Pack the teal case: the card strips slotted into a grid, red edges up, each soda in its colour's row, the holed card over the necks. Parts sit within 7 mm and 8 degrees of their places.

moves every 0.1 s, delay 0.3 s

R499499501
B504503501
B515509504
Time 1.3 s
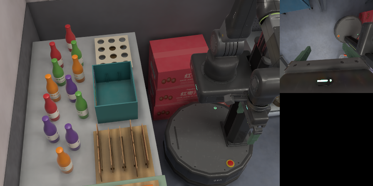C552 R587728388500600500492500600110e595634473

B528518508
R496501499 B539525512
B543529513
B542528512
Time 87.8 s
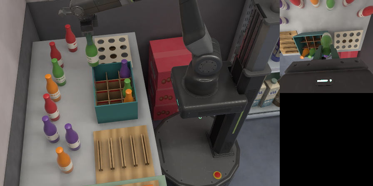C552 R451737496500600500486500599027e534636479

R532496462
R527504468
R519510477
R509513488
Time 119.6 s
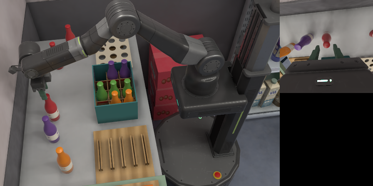C552 R401768453500600500486500599046e486673458

R501511500
R501505500
hold
hold
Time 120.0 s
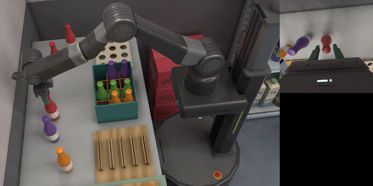C552 R401777452500600500486500599046e484676457

R501499501500500500460
R501499501500500500460
R501499500500500500460
R501499500
R501499500500500500462
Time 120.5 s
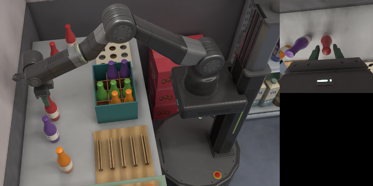C552 R401778453500600500486500599046e483676457

hold
R501497501
R501486501
R501472500
R502456500
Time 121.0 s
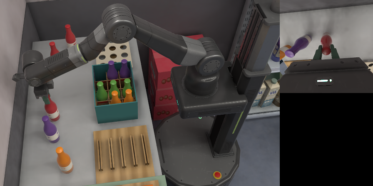C552 R401778453500600500486500599027e484676457

R504446501
R509442504
R516445507
R526451511
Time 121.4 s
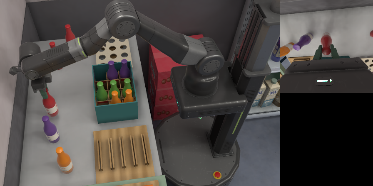C552 R402761453500600500486500599027e488669458

R534457515
R541466518
R547475520
R550483521
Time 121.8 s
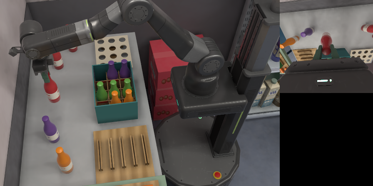C552 R412740457500600500486500599027e501656462

R552488521
R552491521
R552491522
R552491522
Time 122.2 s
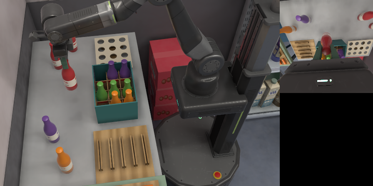C552 R433733466500600500486500599027e520643469

R552491522
R553492522
R552492522
R552496521
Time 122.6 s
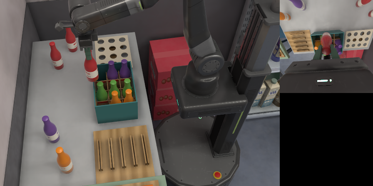C552 R455730475500600500486500599027e541634474

R549503520
R538516516500500500500
R525526510
R513526505
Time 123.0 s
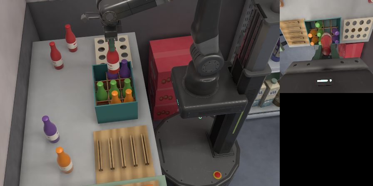C552 R477729484500600500486500599027e561631478

R505518502
R501509500
hold
R500498500
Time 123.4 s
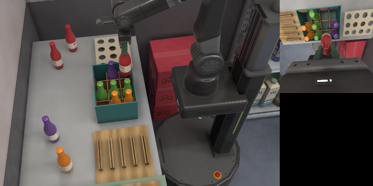C552 R484739487500600500486500599027e562631479

hold
hold
hold
R500509499
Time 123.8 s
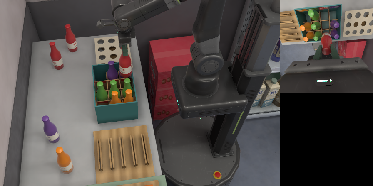C552 R484740487500600500486500599027e561631479

R500521499500501500500
R500529499
R500531499
R501529500
R501527500
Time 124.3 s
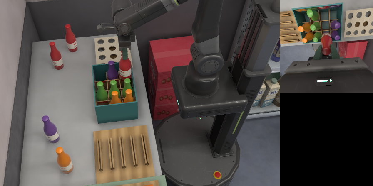C552 R484748486500600500487500599027e556631478

R501529500
R500532500
R501531500
R501527500
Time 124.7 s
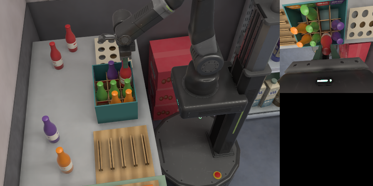C552 R484762486500600500487500599027e544633477

R501520500
R501514500500500500519
R501507500
hold
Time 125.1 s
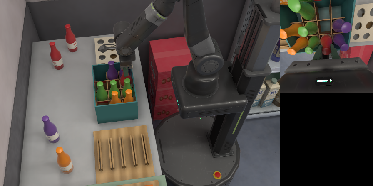C552 R484774486500600500487500599027e532637475

hold
hold
hold
hold
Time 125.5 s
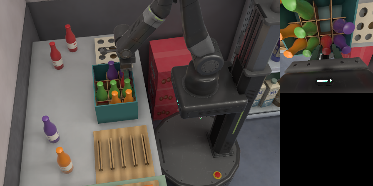C552 R484776486500600500487500599046e530638475

hold
R501487500
R501473500
R500460499
R497455495
R489465480
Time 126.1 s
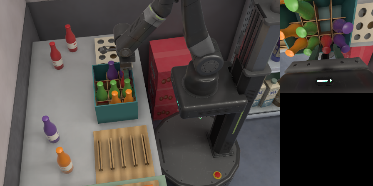C552 R484771486500600500487500599046e536636476

R480481465
R474494456
R472500453
R472502453
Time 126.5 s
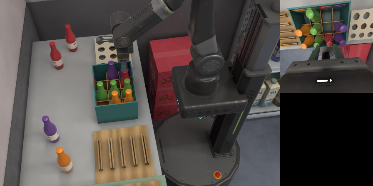C552 R479756478500600500487500599046e546633475

R472502454
R473502454
R473503454
R473502454
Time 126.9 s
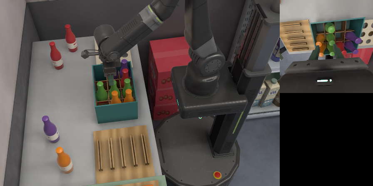C552 R467757458500600501487499599046e536637467

R473502454
R473502454
R473502454
R473502454
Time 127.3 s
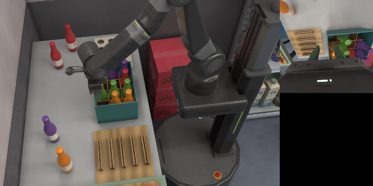C552 R455758438500600501487499599046e525642457

R473502455
R473501455
R474501455
R474502454
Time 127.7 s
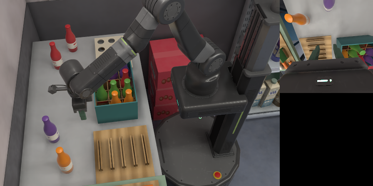C552 R442759418500600501487499599046e516651446

R474503455
R476505461
R481509469
R489512482
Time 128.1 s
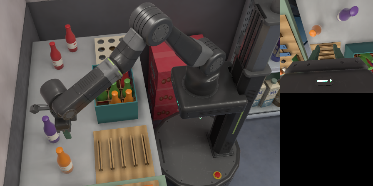C552 R430760398500600501487499599046e507663434

R496513493
R500507500
R501502501
hold
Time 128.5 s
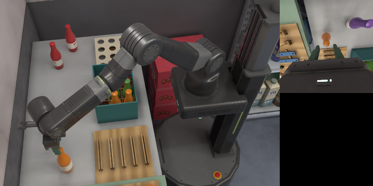C552 R425765389500600501487500599046e502672428

hold
hold
hold
R501499503
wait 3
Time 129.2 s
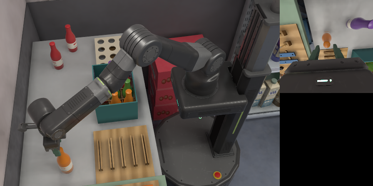C552 R425766389500600500487500599046e501672428

R500507501500499500500
R500515502
R500520502
R501520501
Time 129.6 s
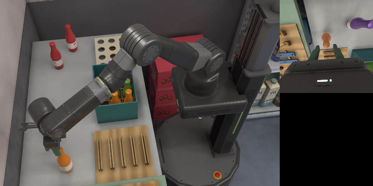C552 R425767389500600500486500599046e501672427

R501517501
R501512501
hold
R501500501
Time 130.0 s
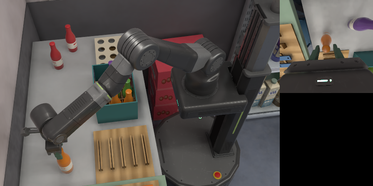C552 R424776389500600500486500599046e499676426

hold
R501499501499500500460
R500499501499500500460
R500499501500500500460
R501499501
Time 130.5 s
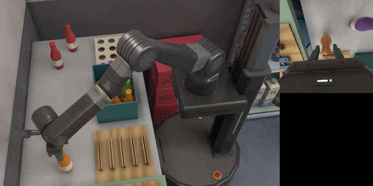C552 R424777389500600500486500599046e499676426

R501499501500500500466
hold
R501492502
R501479502
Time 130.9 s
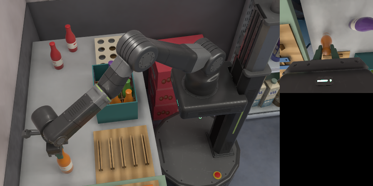C552 R424778389500600500486500599027e499676426

R505465508
R511456519
R516456531
R520462539
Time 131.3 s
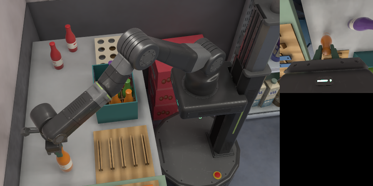C552 R425770390500600500486500599027e501672428

R523470543
R524474545
R525476547
R525477547
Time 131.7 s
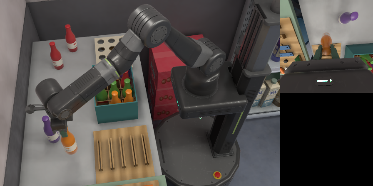C552 R433755406500600500486500599027e511657439

R525477547
R525478548
R525478548
R525478547
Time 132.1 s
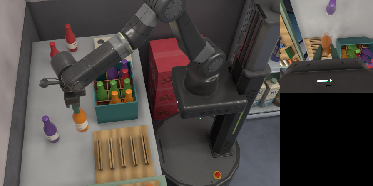C552 R444745425500600500486500599027e522645453

R524483544
R522491540
R516500529
R508508515
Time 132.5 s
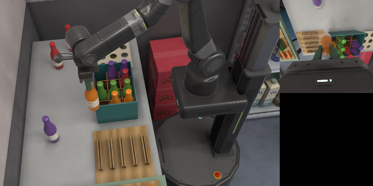C552 R454737445500600500486500599027e535637464

R503510505
R501505501
R501500500
hold
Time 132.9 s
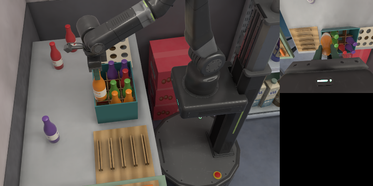C552 R458740453500600500486500599027e538636467

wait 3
R501498500
hold
hold
R502510499
R502521499
R502528500500501500500
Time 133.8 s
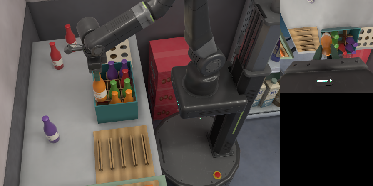C552 R458740453500600500486500599027e538636467

R501530500
R501529500
R501527500
R502529501
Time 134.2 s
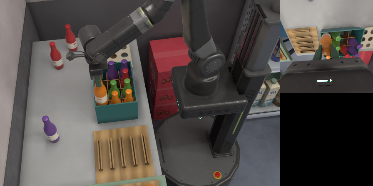C552 R459752453500600500487500599027e532638465

R502532501
R501530501
R501526500
R501520500
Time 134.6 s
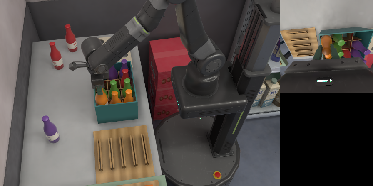C552 R459766453500600500487500599027e524642462

R501515501500500500519
R501507501
hold
hold
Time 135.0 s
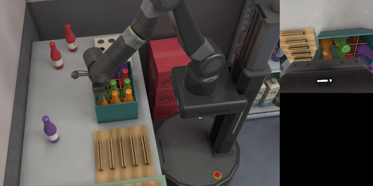C552 R459776453500600500487500599027e518646459

hold
hold
hold
hold
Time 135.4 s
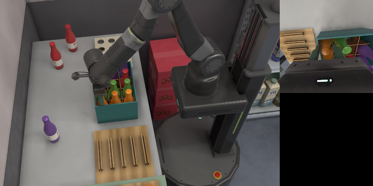C552 R459776453500600500487500599046e517646459

R501488500
R500476500
R498464499
R492460496
R478469488
R465484481
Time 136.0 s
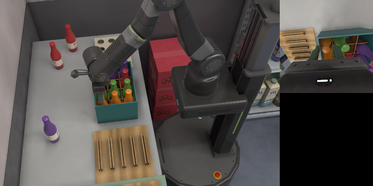C552 R459770453500600500487500599046e523643461

R457494477
R456497476
R457498476
R457498477
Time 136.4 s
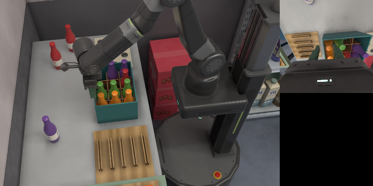C552 R447758447500600500487500599046e518645459

R457498477500500501500
R456498476
R457498476
R459500478
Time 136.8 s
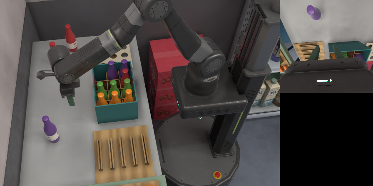C552 R428758436501600500487500599046e505655452

R468509483
R479519489
R490519495
R497514499
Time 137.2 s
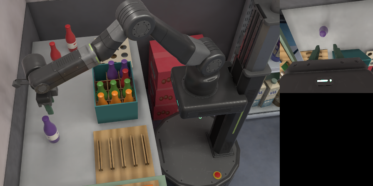C552 R409758426500600500487500599046e493669446

R501507501
hold
hold
hold
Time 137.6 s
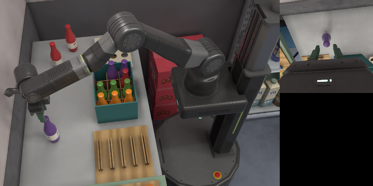C552 R405766424500600500487500599046e490674444

R500507501
R500516501500499500500
R501522501
R501521501
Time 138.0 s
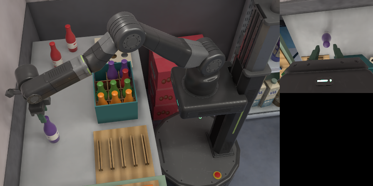C552 R405767424500600500487500599046e489674444

R501516501
R501511501
R501506501
hold
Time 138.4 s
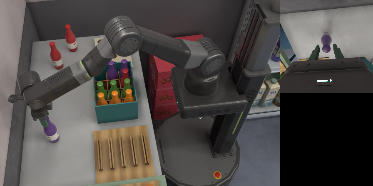C552 R405776424500600500486500599046e487678443

hold
R501498501500500500460
R501499501500500500460
R500499500500500500460
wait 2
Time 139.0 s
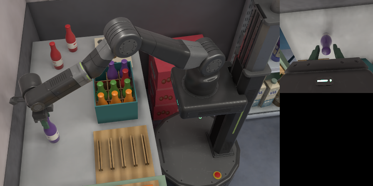C552 R405778425500600500486500599046e487678443

R501499501499500500473
R501497501
R502488502
R504477505
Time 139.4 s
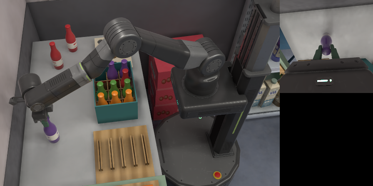C552 R405778424500600500486500599027e487679443

R511470517
R519470529
R524472537
R526475540
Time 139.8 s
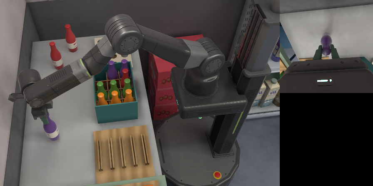C552 R407771427500600500486500599027e490673446

R526476540
R526476540
R526476540
R526476540
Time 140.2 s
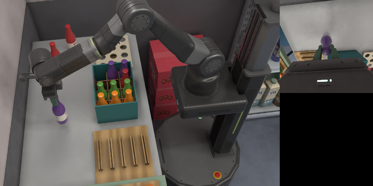C552 R418760444500600499486501599027e500659455

R526476540
R526476539
R526476539
R526477539
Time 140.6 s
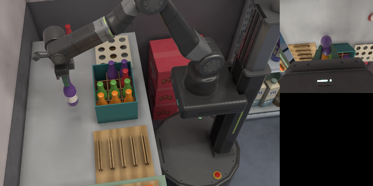C552 R429750461500600499486501599027e511648465

R526477539
R526476539
R526477540
R525481539
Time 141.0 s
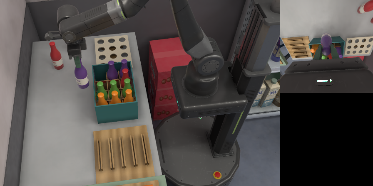C552 R440741478500600499486501599027e523641473

R521494532
R516509524
R509515513501500500500
R504513504
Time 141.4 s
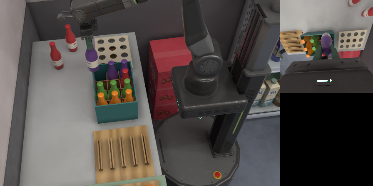C552 R450734494500600499486501599027e533637479

R502507500
hold
hold
hold
